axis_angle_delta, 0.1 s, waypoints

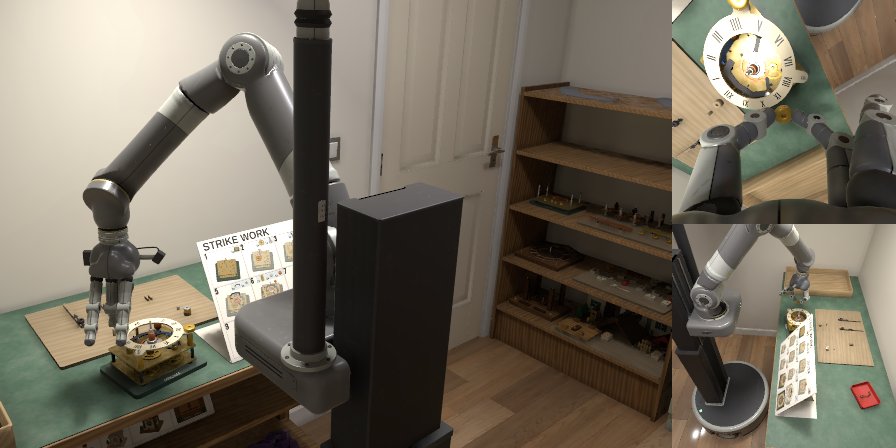R 472 260 166, -4 3 -100, -80 60 5, 20, tips 0 -23 176, 30 110 169, 0 20 178, -30 113 167. Base. Camera -746 699 842, 71 -61 -35, -65 -76 3

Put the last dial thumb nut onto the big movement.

position: -3.3 -0.9 -0.4; rotation: 0.00 0.00 1.00 33.4; gripper: 0.6; thumb: 0.0 0.6 -0.3; index: 0.0 0.2 -0.1; middle: 0.0 -1.0 -0.3; ring: 0.0 0.3 -0.3
base: 0.0 0.0 0.1
